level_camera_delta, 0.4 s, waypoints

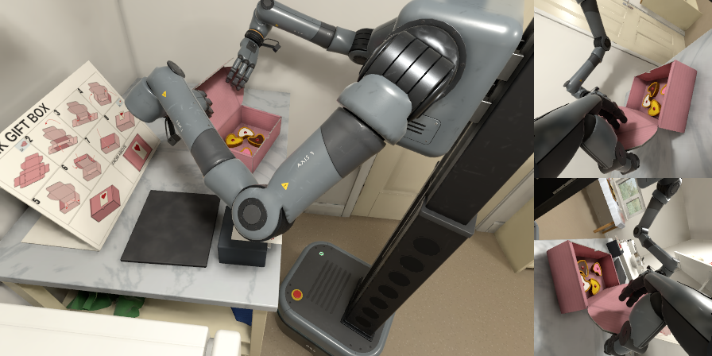R -71 493 940, -51 84 -20, 5 -20 -98, 64, tips 17 2 124, 27 82 125, 6 82 125, -16 82 121. L -178 496 707, -18 84 52, -76 21 -61, 56, tips 17 -10 124, 27 -82 125, 6 -82 125, -17 -93 121. Base. Camera 646, 4 71 70, 100 -6 0

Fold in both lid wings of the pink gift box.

R508496492512527496491t500510500i500493500m500495500r500499500 L514494500489473505499t500498500i500506500m500505500r500502500 B500500500
